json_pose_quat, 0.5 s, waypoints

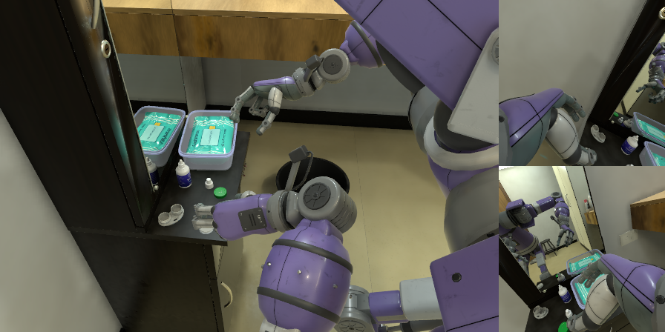R 418 -372 149, 45 64 -62, 82 -57 0, 60, tips 15 9 124, 24 84 126, 6 84 126, -10 40 66. L 436 -134 135, 44 -66 -61, -83 -56 0, 59, tips 15 -10 124, 24 -84 125, 7 -84 125, -10 -40 66. Camera 314 318 661, 11 -73 -68, -99 -13 -2
{"right": {"position": [0.418, -0.372, 0.149], "rotation": [0.201, -0.797, -0.416, -0.389], "gripper": 0.060, "thumb": [0.015, 0.009, 0.124], "index": [0.024, 0.084, 0.126], "middle": [0.006, 0.084, 0.126], "ring": [-0.010, 0.040, 0.066]}, "left": {"position": [0.436, -0.134, 0.135], "rotation": [0.207, 0.792, -0.422, 0.390], "gripper": 0.059, "thumb": [0.015, -0.010, 0.124], "index": [0.024, -0.084, 0.125], "middle": [0.007, -0.084, 0.125], "ring": [-0.010, -0.040, 0.066]}}

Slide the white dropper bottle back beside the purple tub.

{"right": {"rotation": [0.201, -0.798, -0.416, -0.388]}, "left": {"position": [0.418, -0.107, 0.148], "rotation": [0.202, 0.797, -0.416, 0.388], "thumb": [0.015, -0.009, 0.124]}}
